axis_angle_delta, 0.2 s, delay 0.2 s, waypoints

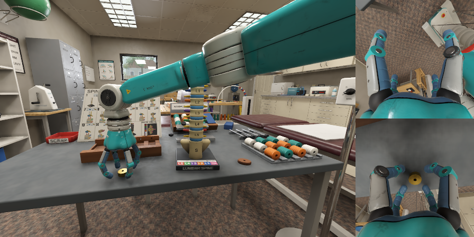R 560 -57 20, 0 1 -100, -95 -32 0, 55, tips 0 -34 122, 34 0 122, 0 34 123, -34 0 123. L 361 259 307, 0 0 -100, 0 -100 0, 126, tips 0 73 123, 73 0 123, 0 -73 123, -73 0 123. Base. Head -27 11. Camera 162 -42 247, 88 -44 -19, -45 -89 0

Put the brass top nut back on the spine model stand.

right position: 0.0 -0.1 -0.3; rotation: -0.87 -0.49 -0.05 0.8; gripper: 3.9; thumb: 0.0 0.7 -0.1; index: -0.8 0.0 -0.1; middle: 0.0 -0.9 -0.1; ring: 0.8 0.0 -0.1
left position: 0.0 -0.1 0.0; rotation: 0.12 -0.98 0.19 0.1
base: 0.1 0.0 0.0
head: 0.0 0.9
